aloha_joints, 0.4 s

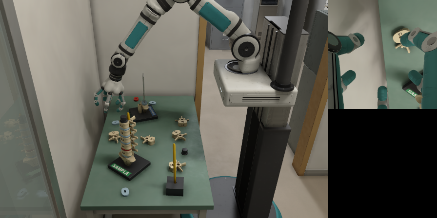R joints 4 44 100 2 19 -127, 677 -42 935, 29 -1 -96, -49 86 -16, 92, tips 0 -55 147, 52 -17 147, 32 44 147, -32 44 147, -52 -17 146. Torso joints 788. Base. Camera 396 1250 1679, 1 -86 -51, -100 -1 0
[0.073, 0.771, 1.741, 0.031, 0.334, -2.209, 0.58, 0.000, -0.055, 0.147, 0.052, -0.017, 0.147, 0.032, 0.044, 0.147, -0.032, 0.044, 0.147, -0.052, -0.017, 0.146, 0.788, 0.000, 0.000, 0.000]

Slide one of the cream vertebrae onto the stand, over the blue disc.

[0.051, 0.951, 1.510, 0.008, 0.639, -2.089, 0.59, 0.000, -0.055, 0.147, 0.052, -0.017, 0.147, 0.032, 0.043, 0.146, -0.032, 0.044, 0.147, -0.052, -0.017, 0.146, 0.788, 0.000, 0.000, 0.000]
